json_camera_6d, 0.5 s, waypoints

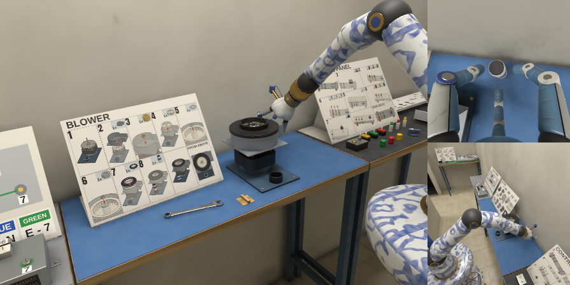R 204 -59 1241, -45 57 69, 90 29 34, 56, tips 0 -36 147, 31 18 146, -31 18 147. Base. Camera 1351, -7 -92 -39
{"arm": {"position": [0.204, -0.059, 1.241], "rotation": [0.004, -0.769, 0.639, 0.895, 0.287, 0.341], "gripper": 0.056, "thumb": [0.000, -0.036, 0.147], "index": [0.031, 0.018, 0.146], "middle": [-0.031, 0.018, 0.147]}, "base": [0.000, 0.000, 0.000]}

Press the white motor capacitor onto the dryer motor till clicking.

{"arm": {"position": [0.187, -0.036, 1.267], "rotation": [0.004, -0.771, 0.637, 0.895, 0.287, 0.342], "gripper": 0.056, "thumb": [0.000, -0.036, 0.147], "index": [0.031, 0.018, 0.146], "middle": [-0.032, 0.018, 0.147]}, "base": [0.000, 0.000, 0.000]}
